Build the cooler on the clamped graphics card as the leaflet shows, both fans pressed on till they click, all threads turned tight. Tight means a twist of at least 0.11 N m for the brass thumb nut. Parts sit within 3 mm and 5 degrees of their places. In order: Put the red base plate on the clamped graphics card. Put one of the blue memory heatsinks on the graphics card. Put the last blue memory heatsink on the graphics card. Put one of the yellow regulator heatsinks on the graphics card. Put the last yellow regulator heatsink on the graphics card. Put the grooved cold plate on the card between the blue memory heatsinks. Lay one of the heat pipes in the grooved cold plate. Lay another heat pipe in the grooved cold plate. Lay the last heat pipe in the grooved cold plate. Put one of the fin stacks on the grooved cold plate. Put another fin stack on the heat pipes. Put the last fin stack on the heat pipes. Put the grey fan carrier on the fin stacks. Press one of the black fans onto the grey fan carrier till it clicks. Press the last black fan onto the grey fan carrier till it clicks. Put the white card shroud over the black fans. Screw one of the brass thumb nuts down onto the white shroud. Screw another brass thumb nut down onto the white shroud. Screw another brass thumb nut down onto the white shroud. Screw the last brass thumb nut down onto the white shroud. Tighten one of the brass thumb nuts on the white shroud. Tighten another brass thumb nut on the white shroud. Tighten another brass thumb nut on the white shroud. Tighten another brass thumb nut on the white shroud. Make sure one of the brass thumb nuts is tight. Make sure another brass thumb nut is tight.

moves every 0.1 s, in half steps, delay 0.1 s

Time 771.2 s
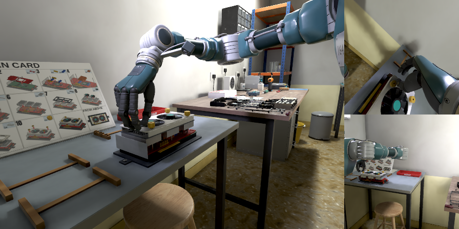C512 R483527358499600499453499412014t514538622i523567625m506567625r490540566l479539560e556480432

R529500509t499482503
R529500512t503477505
R523498517t504473506
R517496520t508468507
R514496519t509463507
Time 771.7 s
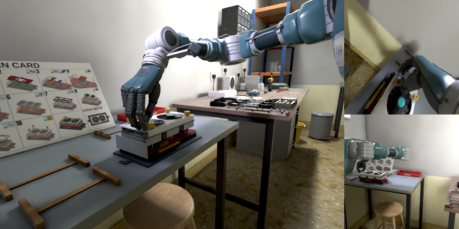C512 R486527358499600499453499412007t506545618i523567625m506567625r490540566l479539560e559480434

Rt511460506
Rt509482501
Rt501509499
Rt498517499
Rt498516499
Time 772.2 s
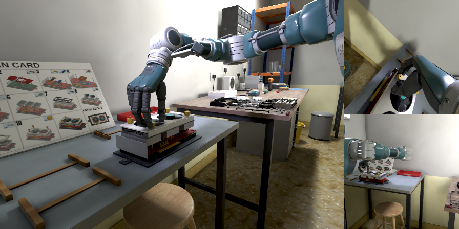C512 R488527362500600499452499412038t517514625i523567625m506567625r490540566l479539560e560480435

hold
R502498496
R500498494
hold
hold
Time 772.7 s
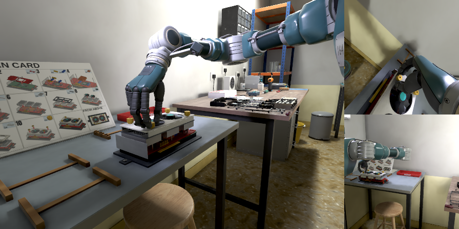C512 R487527361500600500452499412026t516526624i523567625m506567625r490540566l479539560e560480434

hold
R502502499t499502500i500498500m500497500
Rt499504500i500496500m500495500
R502502499t500504500i500496500m500495500
Rt500504500i500496500m500495500
Rt500504500i500496500m500495500
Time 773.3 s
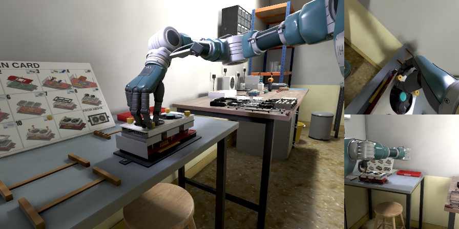C512 R487527361500600500452499412018t515530624i523563625m506562625r490540566l479539560e560480434

R500500497500504500500t500504500i500496500m500495500
R500500497500524500500t500499500i500495500
R500500497500548500500t500504499i500499500m500498499
R502500499500570500500t501515496i499496498m500494497r500500498l500500498
R502498499500576500500t503523492i499493497m500491495r500500497
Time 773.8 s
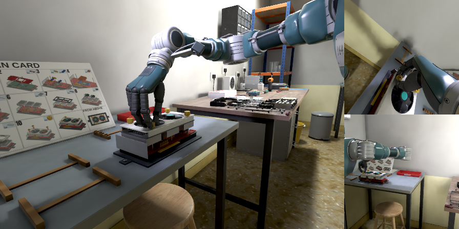C512 R487527361500600499435499424012t514531624i524559625m506558626r490540566l479539560e562479436

R500496497500554500500t503518494r500500497l501500497
R499496496500524500500t504519493i499492497m499489494r500500497
Rt505521492i498491497m499488494r500500497l501501497
Rt505524490i498491496m499487493r500500497
Rt506527488i497489495m499486492r500500497l500500498
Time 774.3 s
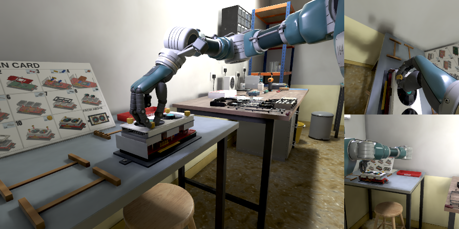C512 R488527361500600499415499448008t514534624i524557625m506558625r490540561l479540555e563479436

R499496496500510500500r500500497l500500498
R499496496500528500500l500500498
R499496496501548502500i498489496r500501498l500501498
R499496496501562502500
R499496496500570500500t509526489m499485492l500501499
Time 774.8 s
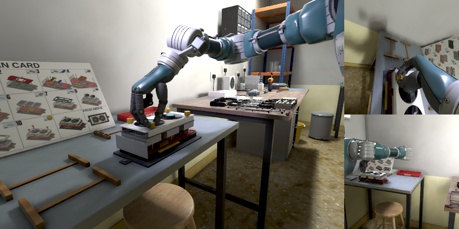C512 R488527361499600500405499468007t511535623i524557624m507558625r490540558l479540552e561480435

R497498497498572501500t511526489r499501499l500501499e465508478
R499496498501558502500
R499496498501532502500t515526489i498493497m497483492r500501499
hold
Rt519526489m498482491r500502499
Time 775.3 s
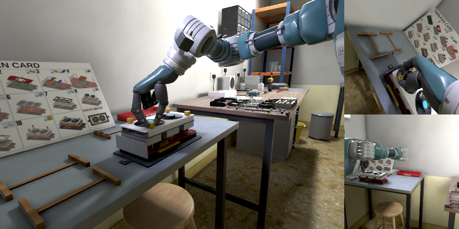C512 R487527361498600499401498511005t506536623i524553623m505559625r490542556l478542551e555482431

Rm501486493
R500500497t519525489i497491496m502488494
hold
Rt516526488i496486494m502495497
Ri496483493m501500500
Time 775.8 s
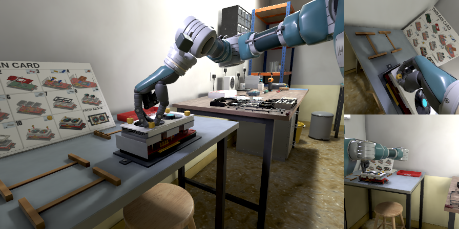C512 R488528362498600499401498512001t512538623i525559625m504548621r490543556l478542551e555482431

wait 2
Rt512519493i496487495
Rt504506498i498496499
Rt500499500i500501500m500501500
Rt500499500i500501500m500502500
Rt501499500i500502500m500503500
Rt501498500i500503500m500504501
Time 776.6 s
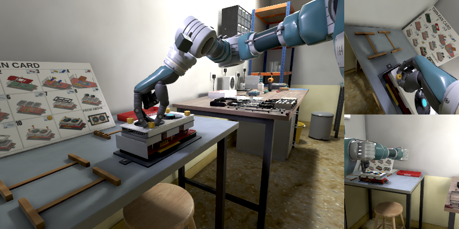C512 R488528362498600500401498512005t511535623i526561625m505549621r490543556l478542551e555482431

Rt502495500i500506500m500511502r500499501l500499501
Rt504491501i499507500m501518504r500499502
Rt504492501i499504500m501520504r500498506l501498505
Rt502496501i499502500m502515503r500499504l501499504
R502500499500494500500i499500500m501503501r500497504l501498504
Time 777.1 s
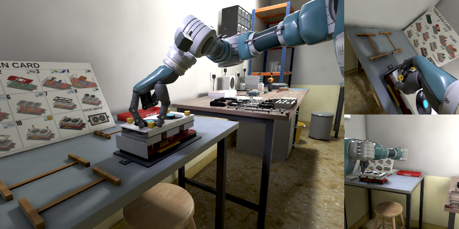C512 R487527360498600499401498511029t515526624i525568625m506571625r490541561l479540555e554482430

R500496500502464499500m500497500r500499505l500499504
R500494500502430499500
R498494501502410499500
R500498500499406498500m500499500
R500498497499408498500r500500501
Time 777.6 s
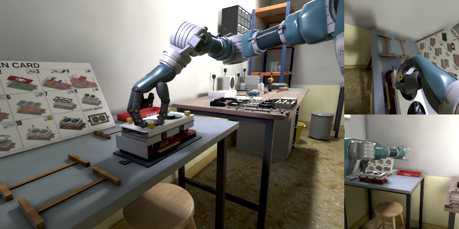C512 R488527361500600500409500458027t515526624i524568625m506568625r490540565l478539559e562479435

R500498497498408501500
R500498497498408501500
R502500499498410501500
R500500497498422501500
R502502496500440503500
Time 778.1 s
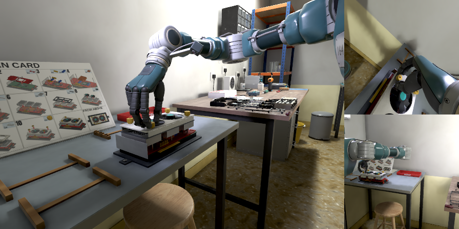C512 R487527361500600499462499407027t515526624i524568625m506568625r490540566l478539559e559480434

R502500496501464502500e482502489
hold
hold
R502500499
hold
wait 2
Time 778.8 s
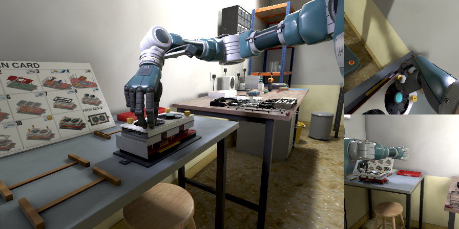C512 R487527361499600500477500403027t515526624i524568625m506568625r490540566l478539559e556480432

R502500499
R501500502
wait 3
R500500494t500505500i500496500m500495500
hold
Rt500505500i500496500m500495500
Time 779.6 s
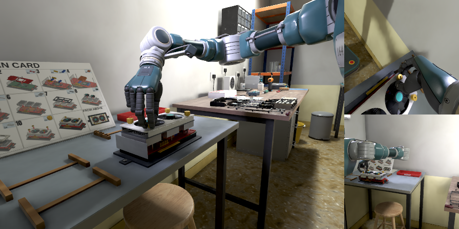C512 R487527361499600500477500403022t515528624i524566625m506565625r490540566l478539559e556480432

Rt500504500i500496500m500495500
Rt500504500i500496500m500495500
R500500497499504498500t500504500i500496500m500495500
R500500497499524498500t500499500i500495500m500500499
R500500497500548500500t501506498i499498499m500497498
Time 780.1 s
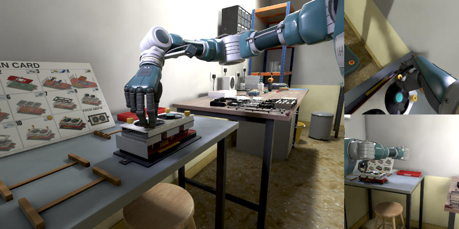C512 R487527361500600499475499403012t515532625i524560625m506559626r490540566l478539559e557480433

R502500499502570499500t502518494i499494498m500492497r500500498l501501498
R500500497500576500500t503527490i498491496m499488495r500500497
R500498494498554501500t503520493i498492497m499491496r500500497l501501497
R500498494498524501500i498491497m499491496r500500497
R499498496t503522491i498490496m500489495r500500497l500500498
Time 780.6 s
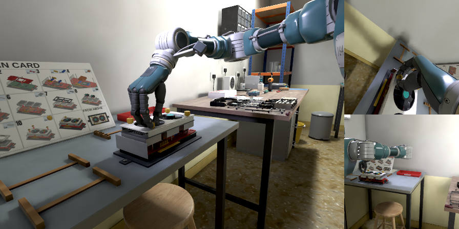C512 R488527361499600499432499427008t514535624i523558625m505558625r490540563l479540556e562477436

Rt504525490i498489496m500488495r500500497l500500498
Rt504528488i498488495m500487494r500500497l500500498
R500498497502510499500r500500497l500501498
R500498497502528499500l500501498e503490503
R499498496502548499500r500501498l500501498
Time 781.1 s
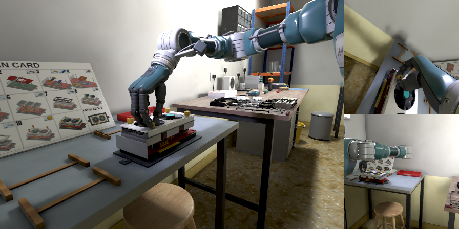C512 R488527361500600499428499430007t514535624i524557624m506557625r490540559l479540553e562476436

R500498494500562500500
R500498494500568500500
R499498496500572500500t505528487r499501499l500501499
R499498496500558500500
R499498496501532502500
